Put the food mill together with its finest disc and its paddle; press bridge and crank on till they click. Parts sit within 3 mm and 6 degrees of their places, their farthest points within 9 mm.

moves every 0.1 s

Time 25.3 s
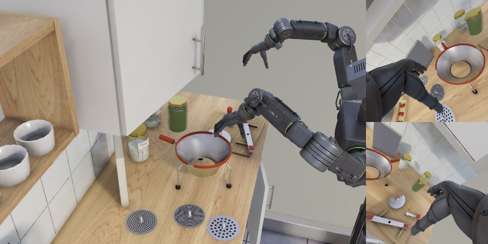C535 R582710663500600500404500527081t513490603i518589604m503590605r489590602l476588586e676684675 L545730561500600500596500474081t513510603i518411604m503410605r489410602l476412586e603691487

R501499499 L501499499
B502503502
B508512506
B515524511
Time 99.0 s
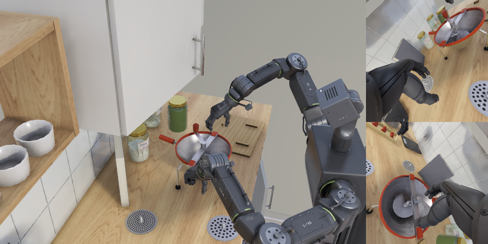C535 R537747597497599510406501467059t512503605i520575605m505575605r491534555l482533550e620704647 L513755518500600500562500422050t513492605i520430605m505429605r491466556l482467550e561730434

hold
hold
hold
hold
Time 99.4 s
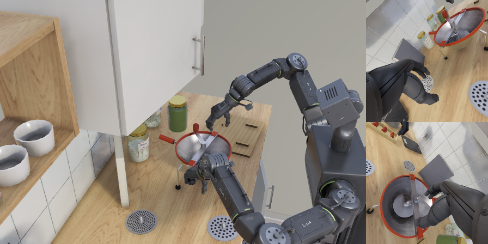C535 R538747597498599510406501467059t512503605i520575605m505575605r491534555l482533550e620704647 L513755518499600500562500422050t513492605i520430605m505429605r491466556l482467550e561730434

hold
hold
hold
hold
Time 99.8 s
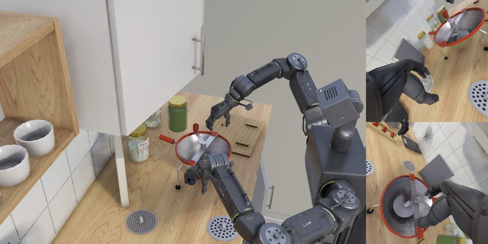C535 R538747597498599510406501467059t512503605i520575605m505575605r491534555l482533550e620704647 L513755518499600500562500422050t513492605i520430605m505429605r491466556l482467550e561730434

done
